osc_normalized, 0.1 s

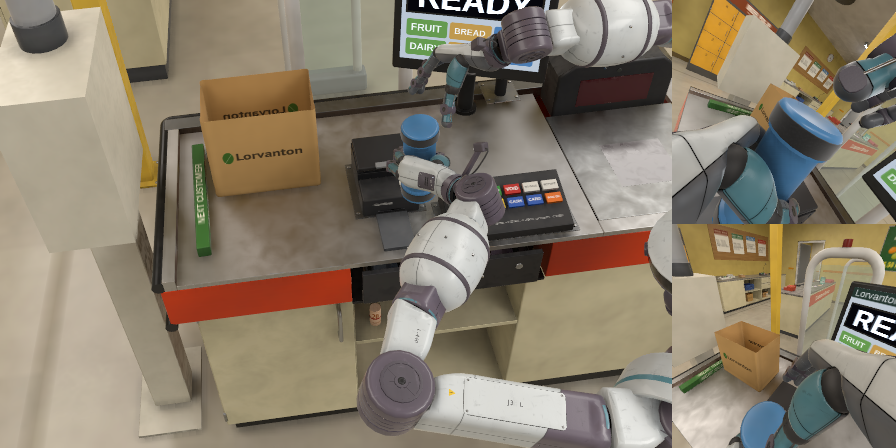R 797 -70 359, 22 42 -88, 88 -47 0, 108, tips 21 -7 153, 30 119 157, 6 123 154. L 821 -68 203, 51 -76 -40, -83 -55 -1, 36, tips 22 -28 151, 30 -82 153, 6 -87 154. Camera 139 1031 1328, 45 -53 -72, -79 -61 -5

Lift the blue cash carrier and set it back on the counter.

[0.010, 0.012, -0.045, 0.000, 0.000, 0.000, -0.76, 0.000, 0.000, 0.000, -0.001, 0.020, 0.001, 0.000, -0.013, 0.000, 0.009, -0.006, -0.005, 0.023, 0.019, -0.002, 0.64, 0.000, 0.000, 0.000, 0.000, 0.000, 0.000, 0.000, 0.000, 0.000]
